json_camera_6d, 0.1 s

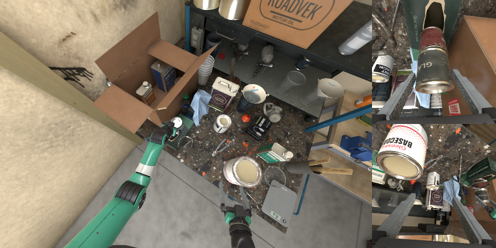R 201 282 555, 13 -47 87, -98 -16 6, 80. L -61 -1 785, 25 -27 93, -92 -35 14, 80. Base. Head 10 69. Camera 943, 0 -36 -93
{"right": {"position": [0.201, 0.282, 0.555], "rotation": [-0.111, 0.870, 0.481, -0.985, -0.161, 0.065], "gripper": 0.080}, "left": {"position": [-0.061, -0.001, 0.785], "rotation": [-0.289, 0.895, 0.340, -0.925, -0.353, 0.144], "gripper": 0.080}, "base": [0.000, 0.000, 0.000], "head": [0.174, 1.200]}

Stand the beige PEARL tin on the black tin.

{"right": {"position": [0.201, 0.282, 0.555], "rotation": [-0.111, 0.869, 0.482, -0.985, -0.162, 0.065], "gripper": 0.080}, "left": {"position": [-0.085, 0.033, 0.741], "rotation": [-0.253, 0.871, 0.422, -0.931, -0.338, 0.139], "gripper": 0.080}, "base": [0.000, 0.000, 0.000], "head": [0.174, 1.200]}
